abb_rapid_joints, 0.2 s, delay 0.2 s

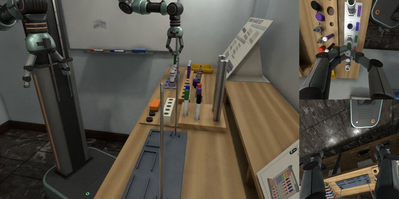R joints -32 2 134 1 -103 -89, 243 -240 998, 0 0 -100, 0 100 0, 126, tips 0 -75 146, 12 74 147, -12 74 147. L joints -7 44 95 43 -85 23, 392 464 972, 3 1 -100, -95 -33 -3, 5, tips 0 12 145, 12 -11 146, -12 -10 147. Torso joints 930. Base. Camera 895 -613 1201, -49 77 -41, 85 53 -2
T_ROB_R: MoveAbsJ [-31.5,1.7,134.5,1.4,-103.0,-88.8], vmax, fine, tool0;
T_ROB_R: g_MoveTo 126.1;
T_ROB_R: Set_thumb [0.0,-74.9,145.6];
T_ROB_R: Set_index [11.5,73.6,146.7];
T_ROB_R: Set_middle [-11.5,73.6,146.7];
T_ROB_L: MoveAbsJ [-7.3,44.2,95.4,43.4,-85.0,22.8], vmax, fine, tool0;
T_ROB_L: g_MoveTo 5.3;
T_ROB_L: Set_thumb [0.0,11.7,145.0];
T_ROB_L: Set_index [11.5,-11.3,146.3];
T_ROB_L: Set_middle [-11.5,-10.0,146.6];
Set_torso [930.1];
Set_base [0.0,0.0,0.0];

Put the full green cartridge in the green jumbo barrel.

T_ROB_L: MoveAbsJ [-5.9,38.0,87.9,37.7,-80.7,17.7], vmax, fine, tool0;
T_ROB_L: g_MoveTo 0.0;
T_ROB_L: Set_thumb [0.0,3.6,141.8];
T_ROB_L: Set_index [11.5,-5.0,144.1];
T_ROB_L: Set_middle [-11.5,-3.4,144.2];
